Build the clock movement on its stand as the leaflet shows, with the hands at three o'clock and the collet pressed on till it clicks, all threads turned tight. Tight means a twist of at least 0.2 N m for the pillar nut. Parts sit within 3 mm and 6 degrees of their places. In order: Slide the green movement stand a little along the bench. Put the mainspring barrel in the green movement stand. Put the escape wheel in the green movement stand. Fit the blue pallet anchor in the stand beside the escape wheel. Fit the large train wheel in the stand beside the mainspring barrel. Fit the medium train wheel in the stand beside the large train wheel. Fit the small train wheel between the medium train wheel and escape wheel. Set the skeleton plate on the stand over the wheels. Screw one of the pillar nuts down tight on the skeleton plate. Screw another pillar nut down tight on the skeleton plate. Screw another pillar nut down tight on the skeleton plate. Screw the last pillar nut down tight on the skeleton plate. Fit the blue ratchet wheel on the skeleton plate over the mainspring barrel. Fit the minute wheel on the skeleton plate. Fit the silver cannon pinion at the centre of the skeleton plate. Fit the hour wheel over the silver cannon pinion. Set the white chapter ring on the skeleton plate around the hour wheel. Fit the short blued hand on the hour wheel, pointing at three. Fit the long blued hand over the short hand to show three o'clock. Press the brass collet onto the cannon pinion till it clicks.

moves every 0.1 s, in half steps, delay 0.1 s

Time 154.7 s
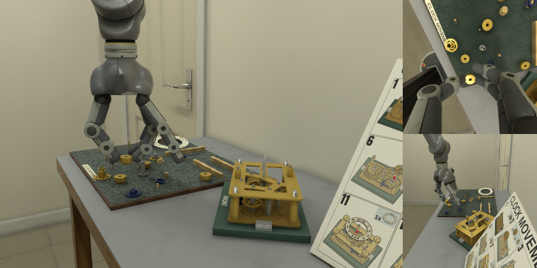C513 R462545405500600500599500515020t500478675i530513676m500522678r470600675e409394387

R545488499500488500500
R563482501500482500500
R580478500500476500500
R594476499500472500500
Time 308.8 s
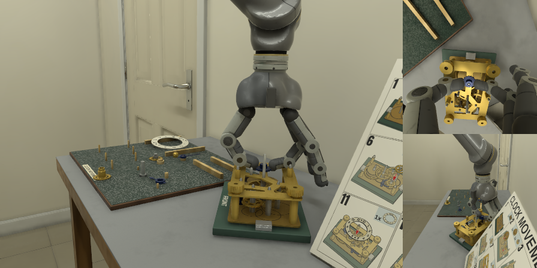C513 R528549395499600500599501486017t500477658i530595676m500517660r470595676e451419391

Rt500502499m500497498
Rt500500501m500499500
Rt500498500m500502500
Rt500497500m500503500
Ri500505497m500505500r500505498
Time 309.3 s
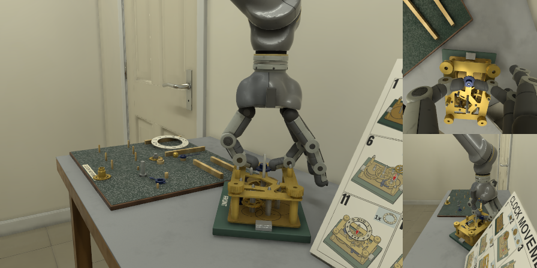C513 R528549395499600500599501486017t500477658i530595676m500518660r470595676e450419391

Rt500499500i500516492m500503500r500515492
Rt500501500i500517491r500517490
Ri500519488r500516490
R498492500i500514489r500514490
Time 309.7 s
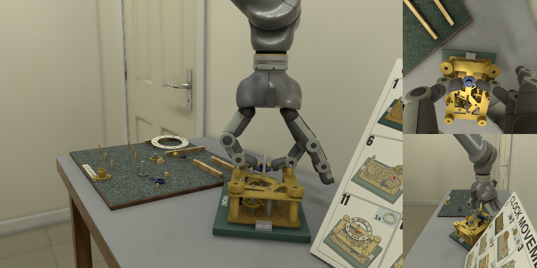C513 R528549395499600500599501486023t500475658i530610668m500522660r470610668e450419391

R498482500i500511491r500511492
R493466507r500508494
R484452517500502500500i500504497
R471452533498506500500
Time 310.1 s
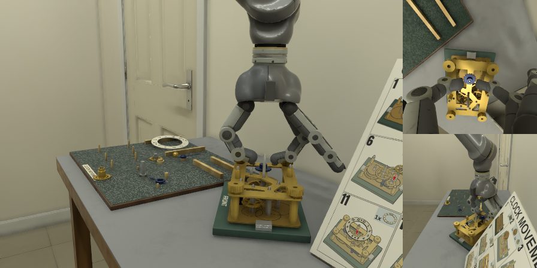C513 R527545395499600500599501486022t500476658i530623659m500522660r470623658e449417391

R456470546498508500500r500501499
R446490556500508502500
R438502565500510502500r500502498
R433508570500512500500e440506533
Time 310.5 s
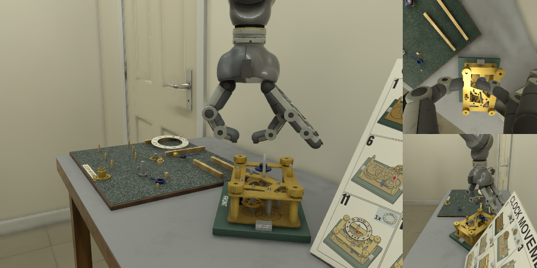C513 R517539406499600500598501480022t500476658i530625657m500522660r470623659e436412394

R430508571500512500500
R430508573500512500500
R432508572500512500500
R430508571500512500500
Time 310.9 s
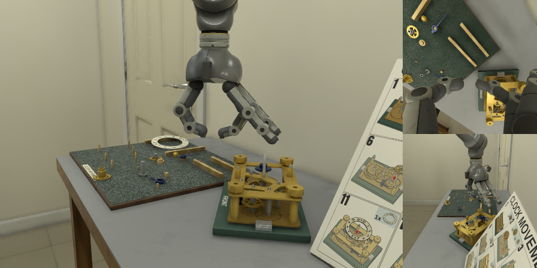C513 R503540420500600499596500472022t500476658i530625657m500522660r470623659e426413399

R430508573500512500500
R430508573502512500500e442520523
R430508571502512500500
R435508566500510500500
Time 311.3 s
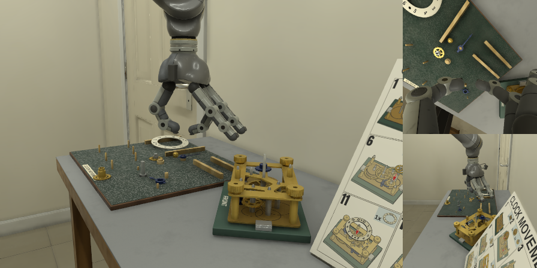C513 R486542438500600500592500461022t500476658i530625657m500522660r470623659e410418405

R443508560500508500500
R453512550500508500500
R461518539502506500500
R474524527502504500500
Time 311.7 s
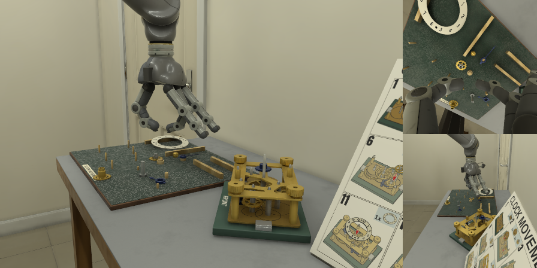C513 R475544450500600499590499456022t500476658i530625657m500522660r470623659e403421408

R487526514
R495522505
R500510500500500500500
hold
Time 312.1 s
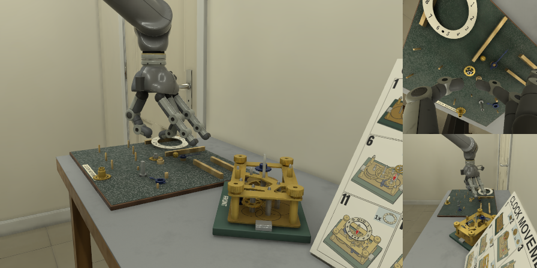C513 R471549454500600500589500454022t500476658i530625657m500522660r470623659e402425409

hold
hold
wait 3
R500508500t500494500m500506500
R500518500
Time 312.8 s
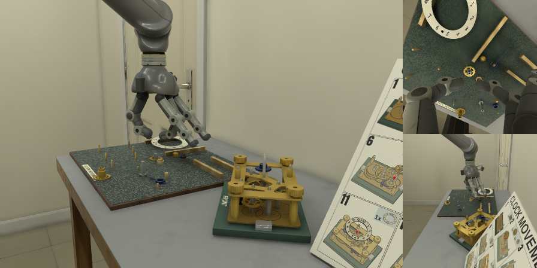C513 R471550454500600500589500454024t500475658i530625657m500523660r470623659e402425410

R500534500
R500544500
R500544498502500500500
R500536498e502524509
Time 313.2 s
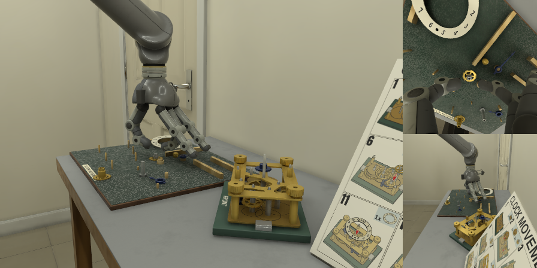C513 R471557454500600499589500454033t500470658i530625657m500527660r470623659e403429411

R498526498
R498516500
R500508500
hold
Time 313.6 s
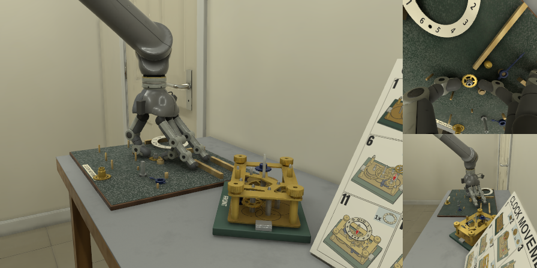C513 R471563453500600500589500454034t500470658i530625657m500527660r470623659e404433413

hold
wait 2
Rt500507500m500495500r500502498
hold
Rm500495500
